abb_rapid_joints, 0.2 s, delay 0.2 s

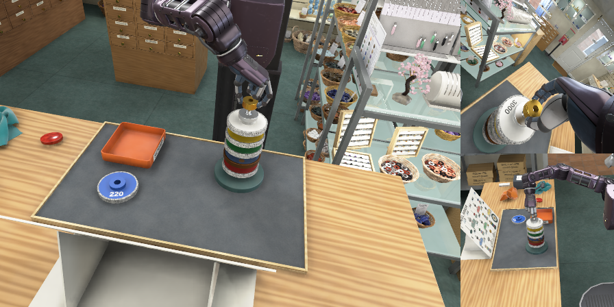R joints 108 19 -92 66 131 -74 -46, 533 30 255, 0 1 -100, -5 100 1, 29, tips 13 18 104, 20 59 105, 5 60 105, -8 35 47, -18 35 43. Torso joints 655. Base. Camera 1192 36 661, -75 -4 -66, -14 99 10
MoveAbsJ [108.1,19.3,-92.3,66.0,130.8,-73.8,-46.3], vmax, fine, tool0;
g_MoveTo 28.8;
Set_thumb [12.6,18.1,104.3];
Set_index [19.9,59.4,105.0];
Set_middle [5.2,59.8,105.3];
Set_ring [-8.2,35.2,47.1];
Set_little [-18.3,35.3,42.9];
Set_torso [655.2];
Set_base [0.0,0.0,0.0];

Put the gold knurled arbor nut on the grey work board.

MoveAbsJ [108.5,19.1,-92.0,65.4,130.9,-74.5,-46.3], vmax, fine, tool0;
g_MoveTo 14.0;
Set_thumb [14.1,32.0,101.2];
Set_index [18.8,51.9,103.2];
Set_middle [5.1,52.8,102.9];
Set_ring [-8.3,35.3,46.8];
Set_little [-18.0,35.4,43.0];
Set_base [-0.1,0.1,0.0];
